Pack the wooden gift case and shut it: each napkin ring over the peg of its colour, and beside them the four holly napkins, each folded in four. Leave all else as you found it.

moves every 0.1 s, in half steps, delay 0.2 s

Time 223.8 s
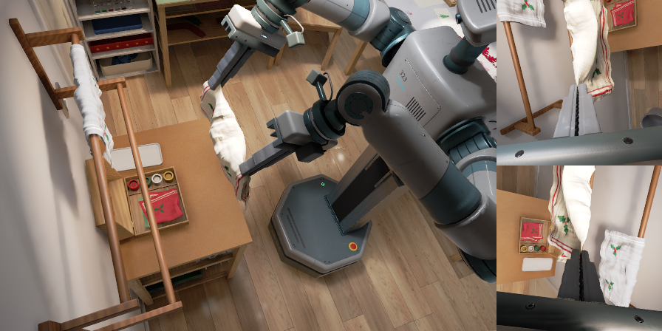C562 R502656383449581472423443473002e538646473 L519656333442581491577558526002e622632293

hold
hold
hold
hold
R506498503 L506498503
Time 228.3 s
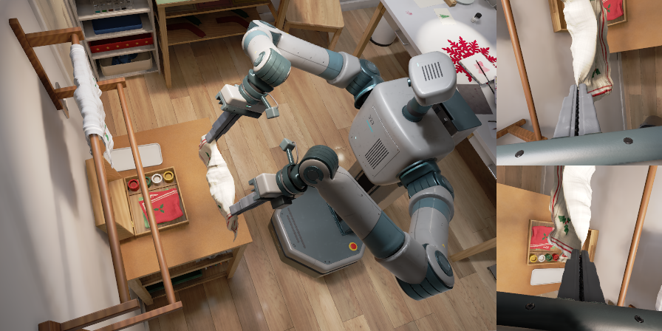C562 R500713383450582472422443473002e538703473 L518713332443582491578557526002e622688293

R497546506 L497544506
R495568507500500498500 L494568509500500498500
R490592511 L490592511
R490606513 L490606513
R490614513500500498500 L490614513
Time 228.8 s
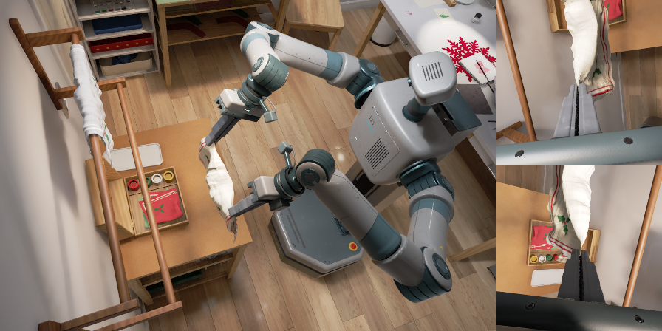C562 R500721383450582472422443473002e535710476 L517721333443582491578557526002e621692291

R490618513 L489616514500500498500
R490618513500500498500 L489616514e478552488
R490618513 L489618514502500498500e477552490
R489616514500500498500 L490618513
R489618514 L490616513502500498500
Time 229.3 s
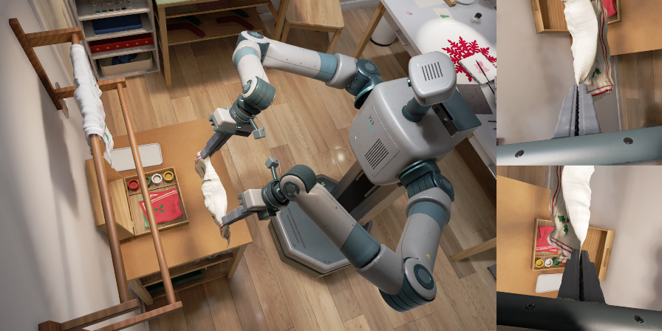C562 R497745385451582472422444473002e531726482 L514745335444582491578556527002e617703288

R490616513500500498500e495566528 L490618513
R490618513500500498500e498566526 L489618514500500498500
R490616513 L489618514500500498500e469560503
R490618513500498498500 L490616513e471560503
R490616513500498498500 L490616513500500498500e471558505
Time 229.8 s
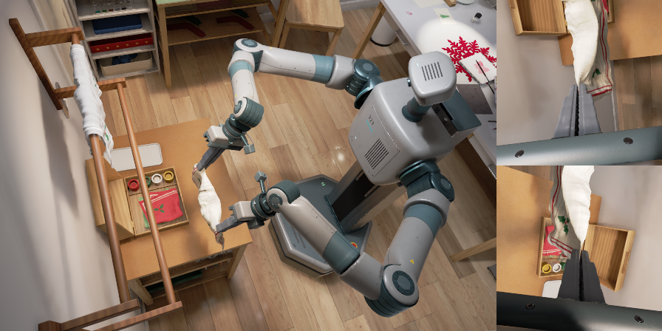C562 R494770388452583473421445473002e530740488 L511770338445583492579555527002e612715287

R490618513 L492618513
R490616513500500498500 L490616513500500498500
R490616513 L490614513
R492610511500500498500 L492608511
R496602510 L496602510
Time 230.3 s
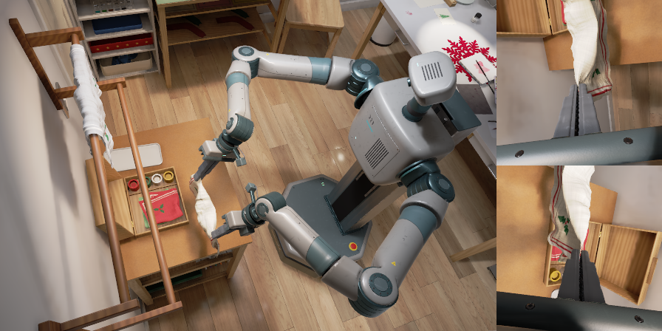C562 R491795390453584473420446473002e531754493 L508795340446584492580554527002e606728288

R501590506 L501590506500500498500e487552506
R503578505 L505580505e489548506
R508570503 L510572504e491540507
R511566506 L512566504
R517558507 L517558507
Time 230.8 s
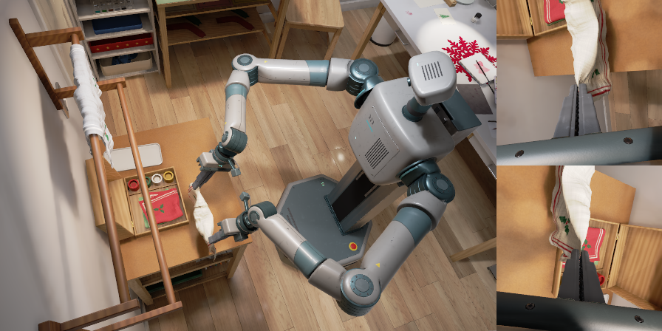C562 R490816392454584473420447472002e533765494 L507815341447584492580553527002e603739289

R523548508 L523548508
R531540511 L531542511
R537536512 L537536512
R538534512 L538534512
R538534512 L538534512
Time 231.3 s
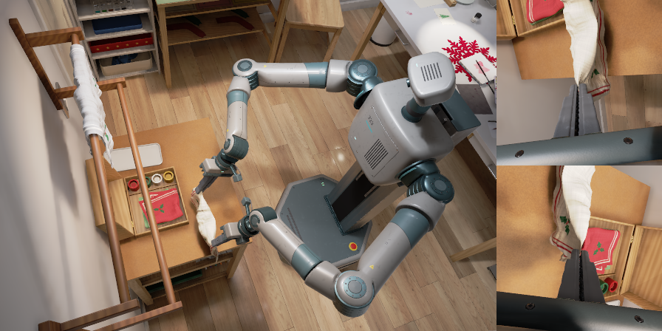C562 R494827393454584473420447472002e535772497 L511827343447584492580553527002e604746289

R538534512 L537534512
R538532512 L537532512
R538532514 L538532514
R538530514 L538530514
R538532514 L540530513e507522497
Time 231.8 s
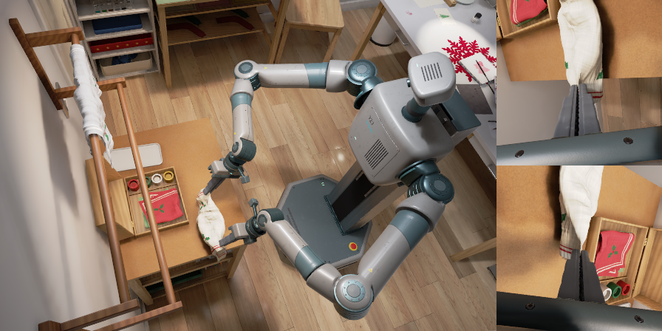C562 R502835396454584473420447473002e537777499 L519835346447584492580553527002e605751287

R540532513 L540530513e507520497
R540530513 L540530515e507522497
R542530513 L540530515e507524497
R540528513 L542530515e509526495
R540528513 L542528515e509528497
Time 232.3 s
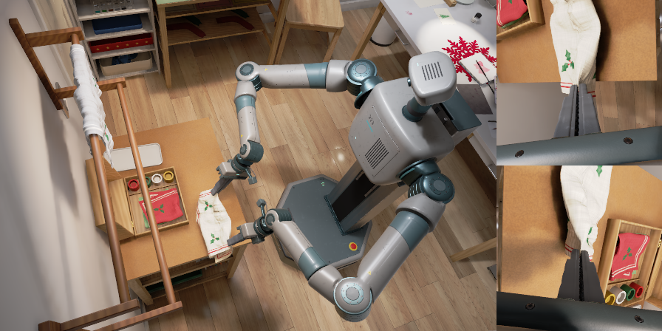C562 R510841399454584473420447472002e540781502 L527841348447584492580553527002e607756287

R540528515 L542530515e509528497
R540528515 L540530515e506526499
R542528515 L540528513e509526497
R540526515 L540526513e509524497
R542524513 L542524513e508524499
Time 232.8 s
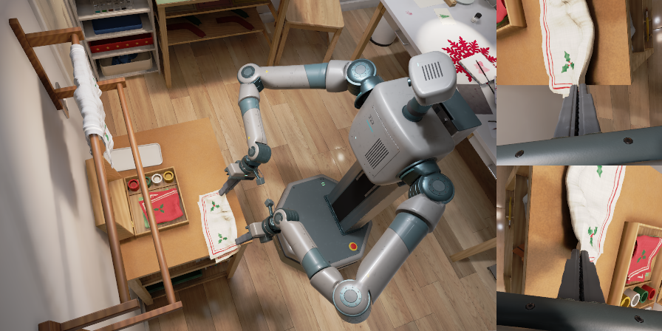C562 R518848401454584473420447472002e542786504 L535848351447584492580553527002e609761286

R540522513 L542520515e506520499
R540518513 L542518515
R540516513 L542514515
R540514515 L542514515
R538512512 L542514515
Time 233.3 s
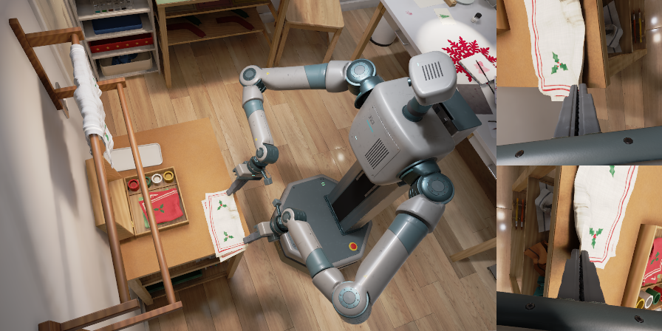C562 R526853404454584473420447472002e545790506 L544853354447584492580553527002e610766286

R537512512 L538512512
R533510511 L537510512
R525508510 L527508509
R519504507 L519504507
hold
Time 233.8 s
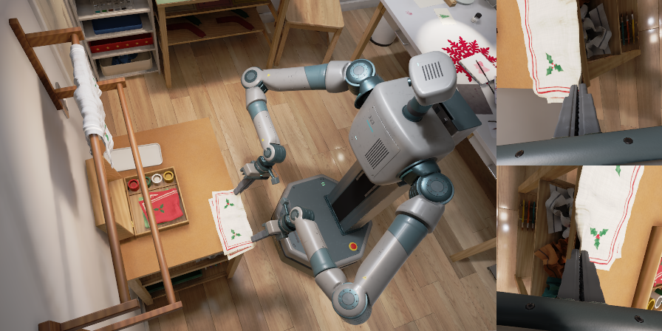C562 R534856407454584473420447472002e547794508 L552856357447584492580553527002e612770286

L506500503
R502500500
hold
hold
hold
hold
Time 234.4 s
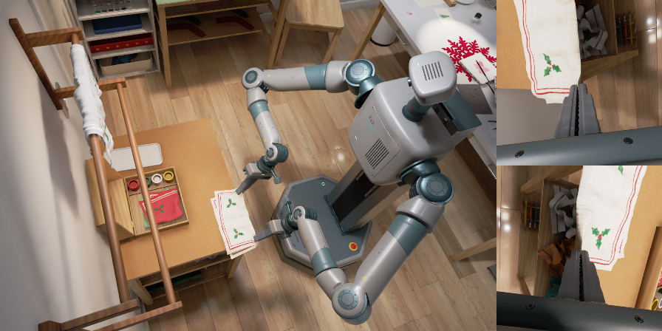C562 R535856407454584473420447472002e547794508 L553856357447585492580553527002e612771286

hold
R503498496 L502498498
hold
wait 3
R500498500500500500528 L502500500500500500528
hold
